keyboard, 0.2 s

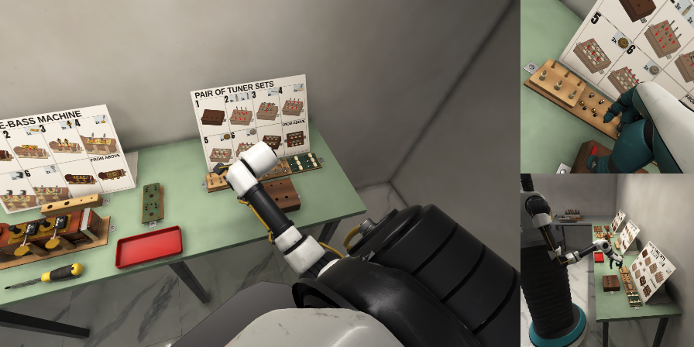R -42 645 496, 0 100 0, -26 0 97, 35, tips 15 9 124, 15 73 125, 6 44 74, -10 40 66, -21 39 60. Base. Head -38 52. Camera 747, 0 78 62, 100 0 0

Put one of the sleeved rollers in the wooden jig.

> a19 f7 w13 x14 thumb 0 7 0 index 0 -3 0
